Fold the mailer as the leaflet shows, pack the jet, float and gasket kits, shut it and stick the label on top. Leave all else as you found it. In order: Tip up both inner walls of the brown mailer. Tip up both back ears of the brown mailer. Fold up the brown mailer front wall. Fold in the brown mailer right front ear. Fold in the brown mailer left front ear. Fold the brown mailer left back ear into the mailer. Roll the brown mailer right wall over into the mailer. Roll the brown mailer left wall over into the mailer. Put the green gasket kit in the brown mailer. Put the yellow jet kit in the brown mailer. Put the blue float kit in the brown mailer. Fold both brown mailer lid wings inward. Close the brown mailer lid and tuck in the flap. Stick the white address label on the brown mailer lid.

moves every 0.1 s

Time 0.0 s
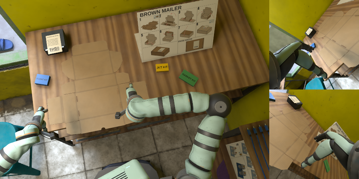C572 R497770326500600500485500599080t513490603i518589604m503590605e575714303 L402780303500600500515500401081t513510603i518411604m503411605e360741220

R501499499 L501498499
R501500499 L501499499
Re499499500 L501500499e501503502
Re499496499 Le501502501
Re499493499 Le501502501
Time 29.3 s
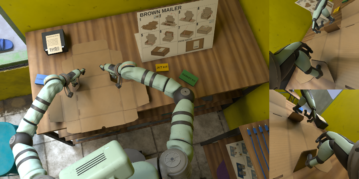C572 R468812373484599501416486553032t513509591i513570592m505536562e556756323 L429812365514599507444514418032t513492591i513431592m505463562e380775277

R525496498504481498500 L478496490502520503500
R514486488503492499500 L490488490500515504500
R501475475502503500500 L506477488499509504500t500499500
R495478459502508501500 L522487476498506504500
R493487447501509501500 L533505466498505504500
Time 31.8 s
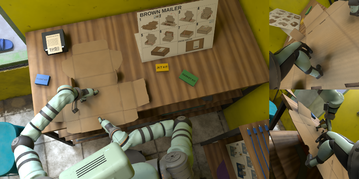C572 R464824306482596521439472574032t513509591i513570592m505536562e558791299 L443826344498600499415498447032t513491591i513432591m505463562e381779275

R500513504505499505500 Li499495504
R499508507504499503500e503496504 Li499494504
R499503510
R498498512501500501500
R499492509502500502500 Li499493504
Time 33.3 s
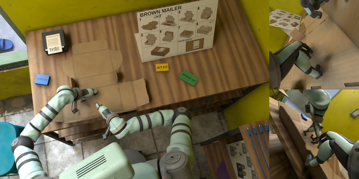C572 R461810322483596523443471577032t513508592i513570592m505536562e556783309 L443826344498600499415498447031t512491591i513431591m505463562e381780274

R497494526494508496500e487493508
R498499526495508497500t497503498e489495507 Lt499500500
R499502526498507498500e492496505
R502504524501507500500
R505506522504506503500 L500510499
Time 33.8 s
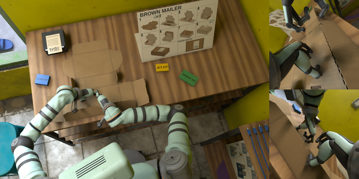C572 R461811335488597522454475585030t512510591i513570592m505536562e552781311 L442826343499600500415499447031t512491591i513431591m505463562e381779274

R506508518506505503500 Lt500501500i499490505
R505508515506505502500
R504507511504504502500t499500500 Li499489505
R504506508503503501500t499499500 Lt501501500
R503505506502501501500 Lt501500500
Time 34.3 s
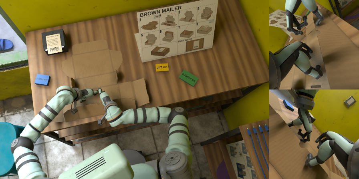C572 R462813340487594530461467586031t514510591i513570592m505536562e553783309 L442826343499600500415499447033t512491591i512429592m505463562e381780274

R503503503501499501500
R504497494500495500500t497500500
R505490483500492500500e511494503
R505489472500489500500e513494501 Li499490503
R505493465500488500500t499499500e514498497
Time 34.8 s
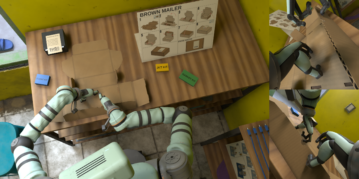C572 R464809331483594529451466580031t511510591i513570592m505536562e557781310 L443826343499600500415499448032t513491591i513431592m505463562e381780274

R505502462500488500500e514501494
R508508464500488500500
R518503478503492502500t501500500
R531495493505498505500t502500500
R541494501506500506500e546484485 Li500489503
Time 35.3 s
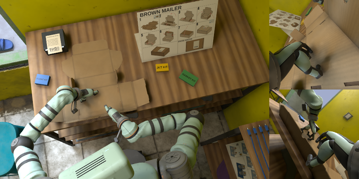C572 R474809319474591532443459571032t512509591i513570592m505536562e570780304 L442826343499600500415499448032t513491591i513430591m505463562e381780274

R545498503507501506500e549478482
R544505504507501506500e544479476
R539511504507501506500e538484473
R531514503508501505500
R522514503507501505500
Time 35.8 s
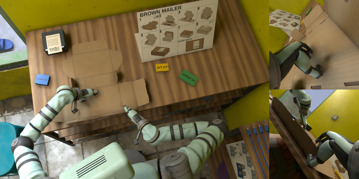C572 R494813321466584543448445566032t513509591i513570592m505536562e593771292 L442826343499600500415499447032t513491591i513430591m505463562e381780274

R512508502504501503500 Li499489504
hold
hold
Rm500500501
Le506507498
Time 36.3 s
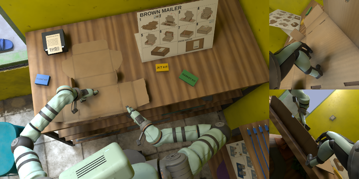C572 R497815321464581546450441564032t513509591i513570592m505537562e595771289 L442826343499600500415499447032t513491591i513430591m505463562e381780274

Li499488504e511514495
R500501502 Le515519493
Le517520492
Rm500500502
hold
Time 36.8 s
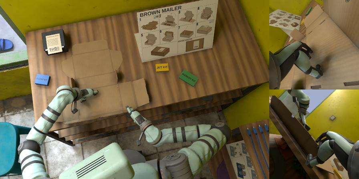C572 R497815321464581546450441564032t513509591i513570592m505537562e595771289 L442826343499600500415499447032t513491591i513430591m505463562e386787271

Lt500501500
hold
Rm500499501 Li500488504
hold
Re502509489
Re504522470
Rm499500501e502530457
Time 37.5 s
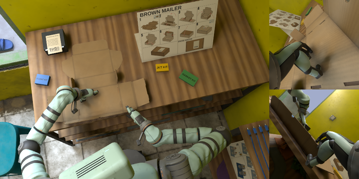C572 R497815321464581546450441564031t513509591i513570592m505536562e596775282 L442826343499600500415499447032t513491591i513430591m505463562e386787271

Re497532453 Lt501502501
Re492532451
Re487531451
Re482529453
Re477527455 Li500488504
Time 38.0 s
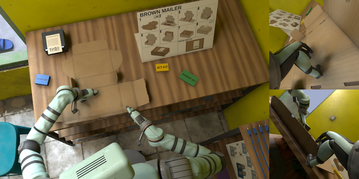C572 R497815321464581546450441564031t513509591i513570592m504536562e592791257 L442826343499600500415499447032t513491591i513430591m505463562e386786271

Re474525458
Re471522461
Re468519464 Lt500502500
Rm501500501e465517467
Re468513473
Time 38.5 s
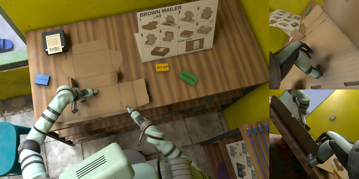C572 R497815321464581547450441564031t513509591i513570592m505536562e577802236 L442826343499600500415499447032t513491591i513430591m505463562e386786271

Rm501501501e481507486
hold
R500501503
hold
Lt501501500
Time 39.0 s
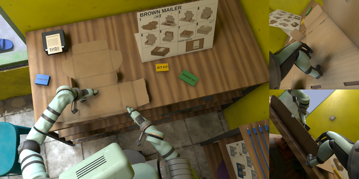C572 R497815321464581547451441564032t513509591i513570592m505537562e573803232 L442826343499600500415499447032t513491591i513430591m505463562e386786271

hold
R502497511m500499501
R503493521499499500500
R501490527499496500500m500499501 Li500489504
R498489528499492500500
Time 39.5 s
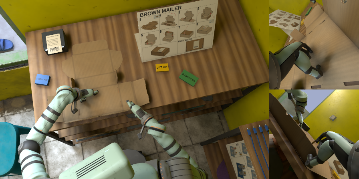C572 R497812329462581545448442562031t513509591i513570592m506536563e576804242 L442826343499600500415499447033t513492591i513430591m505463562e386787271

R493491526499491500500
R489493523499491499500m500501499
R486494520499491499500
R484495517499492499500
R481495513498492499500
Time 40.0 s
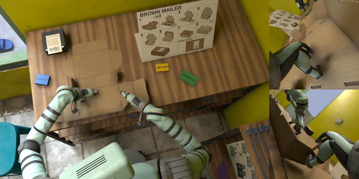C572 R489809339457583536437444554032t513509591i513570592m506537562e581798267 L442826343499600500415499447033t513492591i513430592m505463562e386787271

R479495509499491499500t499500500e495493531
R476496503499485499500e501483538 Lt500500499
R474497497499478499500 Lt500499499
R475498493499474499500t500501500
R477499488499473499500e505447558 Li500488503
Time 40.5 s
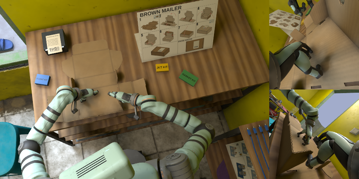C572 R475808337449584518420446527032t512509591i513570592m506537562e582785291 L442826343499600500415499447032t513491591i513430591m505463562e386787271

R481500485499474498500e497450550
R483501483499475498500e489471533 Lt500501500
R485501480499476498500t501500500
R487501477499476499500 Li499487504
R491502478499479500500
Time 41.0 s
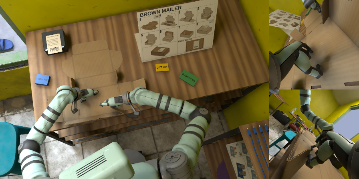C572 R467809326450586494415449489031t512509591i513570592m506537562e576774306 L442826343499600500415499447032t513491591i513430591m505463562e386787271

R494504481499484500500
R497505484499491499500 Lt499501501
R498504487500497499500
R499502492t501500501
hold
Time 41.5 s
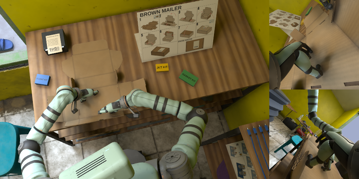C572 R466811319451587488416450479032t513509591i513570592m506537562e573777306 L442826343499600500415499447031t513491591i513430591m505463562e386787271

hold
Rt501499500 Lt499502500
hold
R501500501
R501501502
hold
Rt500500499
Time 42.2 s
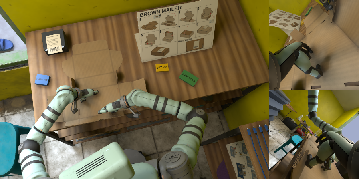C572 R466811319451587488416450479032t513509591i513570592m506537562e573777306 L442826343499600500415499447032t513491591i513430591m505463562e386786271

hold
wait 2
R501499502500501500500 Lt499503500
R503495511499506501500 Li499486504
R507491520499511501500t499500500
R510491521500516501500
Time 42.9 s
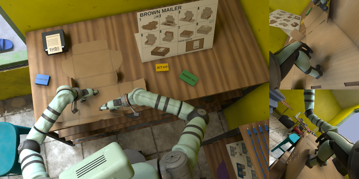C572 R467810324450586492415449487032t513509591i513570592m506537562e575776305 L442826343499600500415499447032t512491591i513430591m505463562e386786271

R512493519500520501500e518482499
R513495518500521501500e518474504 Le506505499
R514495515501521502500e517489494
R517495512501523502500e515527467
R521496512501526502500 Lt500501500
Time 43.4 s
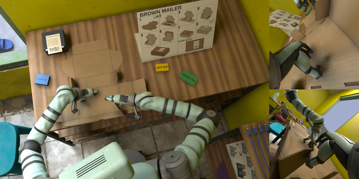C572 R474806333449585513418447521032t512509591i513570592m506537562e584773300 L443826343499600500415499448033t512492591i513431591m505463562e387787271

R525499513501528502500 Li499485503
R525501510501526501500
R520497507500519498500
R509484505497507493500
R497477507495498489500 L498506500500498501500
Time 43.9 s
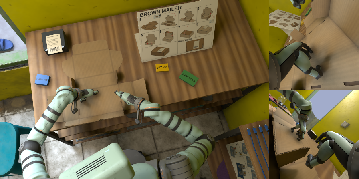C572 R484803338458586529429449549032t512509591i513570592m506537562e583790281 L442826343499600500415499447033t512491591i513430591m505463562e387787271

R484482513494494488500 L494494500503493498500t501501500i500486503
R475496517493493488500 L489478499506489496500
R473518516494493488500 L485461497508488494500t500499500i500502500
R475535512494493488500 L481452491509488494500t500499500i500511498
R479543509494494488500 L480452484509488494500i500513498
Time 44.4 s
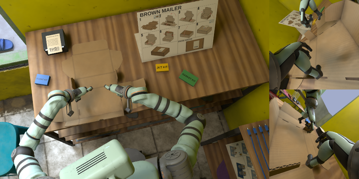C572 R473808346477596514414473544032t512509591i513570592m506537562e571782302 L436812343506599512426513433037t512492591i512421594m505463562e378787262

R484544507494494488500 L480456477509488493500i500509498e480499472
R490539505494493489500 L481463469508488493500e482503462
R494531503494493489500 L482473461508488493500e484506453
R497522501494494488500 L484484453509488493500e491511440
R499513500495495490500t501500500 L487497449509488493500e502516429
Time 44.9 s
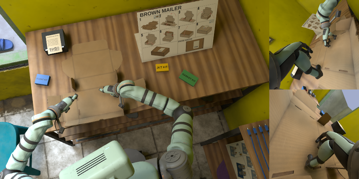C572 R468826348499600501406498534031t512509591i513570592m506537562e557780310 L427794324513594531446533423032t513491591i513430592m505463562e369789238

R500513500497497495500 L489511452508488493500e516519420
L492524460508488494500
Ri500500502 L495534471508488494500
L498537482508488494500
Rt500500501i500501503 L500534492509488494500
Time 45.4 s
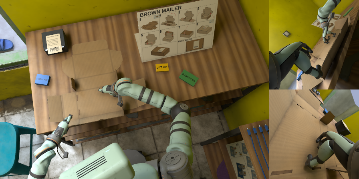C572 R468826348503600499405503532032t513509591i513569590m506537562e555778312 L423808305515585550470552420032t513491591i513430592m505463562e387798198

L499524502507490495500
L493508513503495497500
Ri500501503 L488496523501501499500
L490491527499505500500
Ri500501504 L494490528498508500500
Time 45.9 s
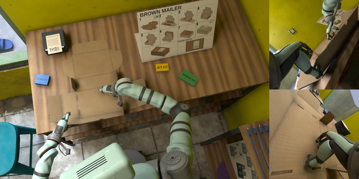C572 R468826348503600499405503532032t513508591i513569590m506537562e555779312 L420812312517581556477558422032t513491591i513430592m505463562e388800201

Rt500501500 L499491527499509500500
L503493525499509501500
L507495523498508501500e483494534
Ri500502504 L511496522498508501500e488495533
Ri499503504 L515496519499509501500e490495531
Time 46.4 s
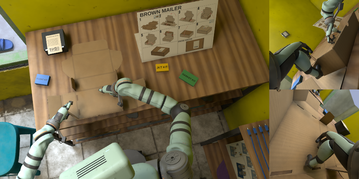C572 R468826348502600499405502532032t513508591i513569591m506537562e555779312 L423809325524583550464556426033t513492591i513430592m505463562e375796220

L519496515499512501500t499499500
Rt499502500 L524496510498519500500
L525497505498524500500t500499499
Ri499504504 L525498501498525501500e476463541
L525499497498526501500e490475535
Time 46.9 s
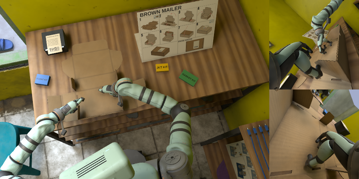C572 R468826348502600500405502532031t513509591i513568591m506537562e555779312 L436807329539585537438553442032t512491591i513430592m505463562e363782241

R502512499 L525500492499526501500
Ri499506504 L524501488499526501500t501500500
L522502485499525501500
Ri499506505 L518502485499522500500
Ri499507505 L515504485499517500500
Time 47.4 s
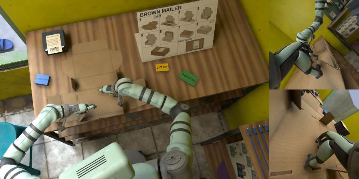C572 R468826348501600499405502532030t513510591i513568591m506537562e555779312 L448809321549586515417551476032t513491591i513430592m505463562e366781252

Rt500499500 L512505486499512501500
L508504488499506501500
Ri499508504 L505503491
Ri499509504 Lt500501500
L498498503500498500500
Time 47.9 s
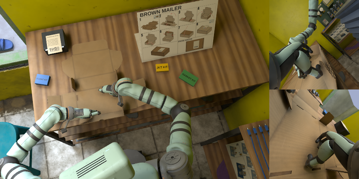C572 R467826348501600500405501532030t512509591i513568591m506537562e555779312 L452811316550586509415550485032t513491591i513430592m505463562e368782253

Ri499510504 L491493512500493499500
L483490518500484499500
Ri499511504 L474490521500472499500
L467492518501463498500
Rt500498500i499512504 L464493511502461497500e493509456
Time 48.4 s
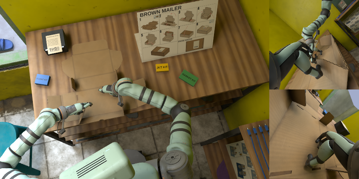C572 R468826348501600499405501531030t512510591i513568591m506537562e555779312 L441807325543586528428551453032t513491591i513430592m505463562e361777245

L466495504503464497500e515535446
L471499499502470499500
Ri499513504 L478499501499481501500
Rt501497501 L488496512493499506500
Ri499513504 L494491521489513509500
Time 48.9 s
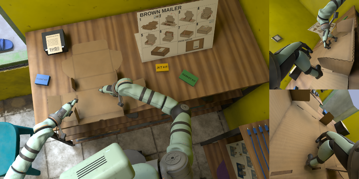C572 R468826348501600500405501532030t512510591i513569591m506537562e555779312 L427805327528587541451550429032t513491591i513430592m505463562e366787232

L494484526487520512500
L494481522488518511500
Rt501497500 L497487512493510505500
Ri499514504 L499495503498503501500
hold
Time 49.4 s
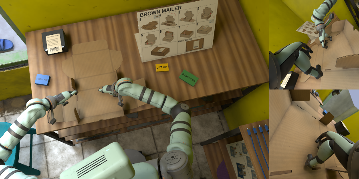C572 R468826348501600499405501531031t513509591i513569591m506537562e555779312 L425799335523595520429531436032t513491591i513430592m505463562e358768252

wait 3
Ri498515503 L500501503
hold
hold
Rt501496500
Ri499516503 Lt500500501i500499501m500500501
L500500501t501503507i501494508m500499512
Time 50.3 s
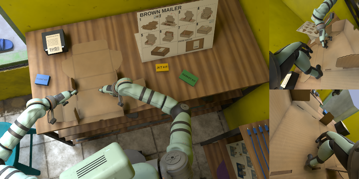C572 R468826348501600500405501531031t513509591i513569591m506537562e555779312 L425799335523595521429531436032t513491591i513430592m505463562e358769252

Ri498516503 Lt501510512i502487512m499489529
Lt500516511i503484510m498464540
Lt499516506i505487504m499454531
Lt501510501i504494501m500458516
Lt500504500m500475503
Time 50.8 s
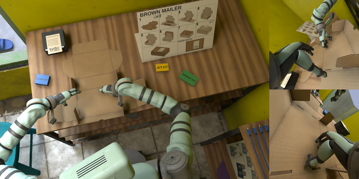C572 R468826348501600500405502531031t513509591i513569591m506537562e555779312 L425799335523595521429531436075t513508604i516412604m503429605e358769252

Rt501495500i498517503 Lt500502500m500488500
Lt499501500
hold
L500498502500501501500t500493501i500505501m500502500
L500490506498506505500t500488501i500511501m500508500
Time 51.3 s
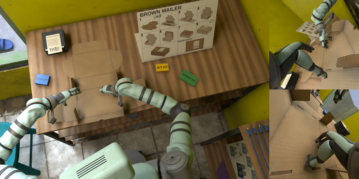C572 R468826348502600500405502531032t513509591i513569591m506537562e555779312 L425798335522596520428530438081t513507604i518414605m504412606e358768252

R502513499499500498500 L498482513497511509500t500488501i500514501m500511500
Ri499517502 L495483528497513510500t500488500i500512500m500511500
L494490540496514510500t500488500i500511500m500511500
L494500543497514511500t500487500i500511500m500512500
L494509539497513511500t500486500i500512500m500512500
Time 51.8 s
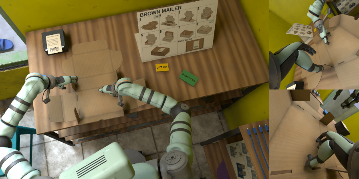C572 R468826348502600499405502531033t513508591i513572591m506537562e555779312 L422794352507599510410510458045t513489605i518433606m504429606e366760273

L496515527497513511500t500487500i500512500m500512500
Ri499513503 L499518514498512510500t500490500i500506500m500512500
L500512506499507507500t500497500i500506500m500506500
Rt501497499i499511503 L499504502t500497500m500506500
Ri498510504 Lt500498499i500504499m500501499
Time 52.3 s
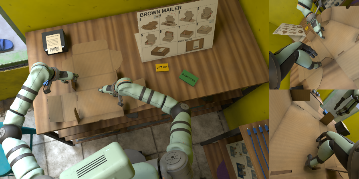C572 R468826348502600499405502531034t513508591i513573591m506537562e555779312 L421800358496600506404498471023t513478605i518443606m504442606e375759283

L500500500500500500500t500490497i500508498m500504498
Ri498509504 L500501500t500499499i500502499m500501499
Rt501498499i499509504 L500507501t500495499i500504499m500503500
Ri499508504 L500514501t501493498i500505499m500504500
Rt501499499 L501519500t501491498
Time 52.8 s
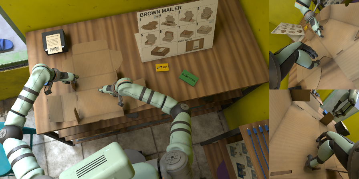C572 R468826348501600500405501531034t513508591i512573591m506537562e555779312 L421804358496600506404498471009t513470602i518450604m504446605e376760283

Ri499507504 L500521500t500504502i500498502m500500501
Ri499507505 L500518501t499504503i500500502m500503501
Ri499506505 L500514501t499509503m500503501
Rt501500499i499505505 L500509500i500505500m500505500
L500504500t500503500i500506500m500505500
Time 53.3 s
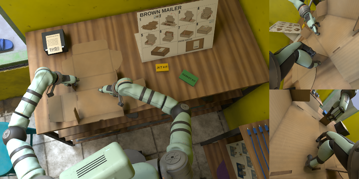C572 R468826348501600500405501531034t513508591i512573591m506537562e555779312 L421812358496600506404498471012t513476605i518452606m504451605e377765282

Ri499505505 L500501501i500506500m500505500
Ri500504505 Li500505500m500505500
Lm500506500
Ri500503505 Lt501487497i499508497m500503498
Lt500496500i500501500m500502500
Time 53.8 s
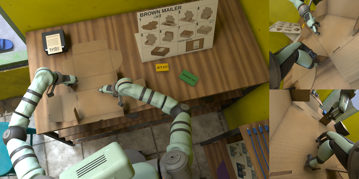C572 R467826348500600500405500531034t513508591i512572592m506537562e556779312 L421813358496600506404498471001t513472604i517460605m504458605e378765282

Ri499502505 Lt500495500m500501500
L500499499t500493498i499506498m500503499
L501498497t502481492i498515493m500507496
R503513499 L501497493501500500500t504471485i498521488m501511493
Ri500502504 L502496489502500500500
